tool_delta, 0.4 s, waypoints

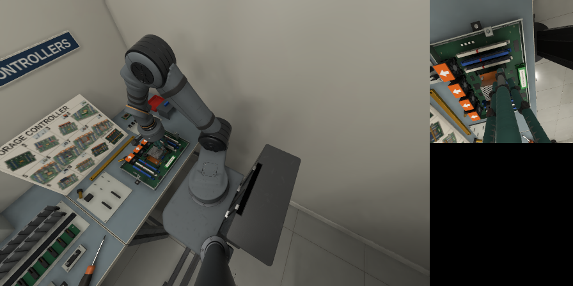R -281 684 376, 0 100 0, 100 0 -1, 29. Base. Camera 752, 0 86 51, 100 0 0

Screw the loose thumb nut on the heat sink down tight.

R500500500500500401500 B500500500
